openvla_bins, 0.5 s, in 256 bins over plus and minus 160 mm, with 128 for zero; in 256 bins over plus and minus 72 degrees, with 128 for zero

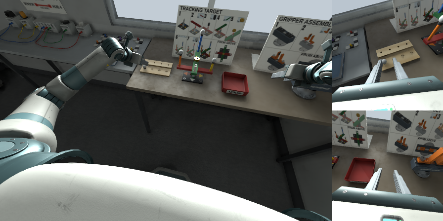R 538 -157 588, 21 -19 96, 96 25 -16, 44. L -140 -292 762, 30 -16 94, 90 36 -23, 39. Base. Camera 568, 0 -54 -84

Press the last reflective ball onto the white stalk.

128 128 128 128 128 128 88 123 126 136 128 127 126 78 128 128 128
